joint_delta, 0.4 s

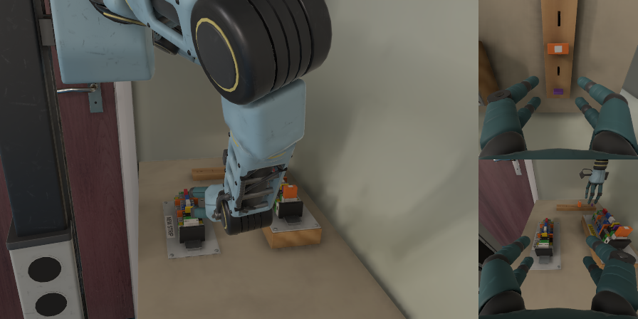R joints 76 77 -148 119 -160 -29 -82, 225 -147 156, 14 90 -41, 99 -15 0, 81, tips 19 -49 131, 19 49 131, -19 49 131, -19 -49 131. L joints 50 42 -78 78 -116 68 118, 482 253 64, 0 0 -100, 16 99 0, 56, tips 18 36 131, 19 -36 131, -19 -36 131, -19 36 131. Torso joints 857. Base. Camera -5 -832 542, 34 86 -39, 94 -35 3

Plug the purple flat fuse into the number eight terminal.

R500499500499500500501500t500500500i500500500m500500500r500500500 L491483496469494482490490t500495500i500505500m500505500r500495500 B500500500
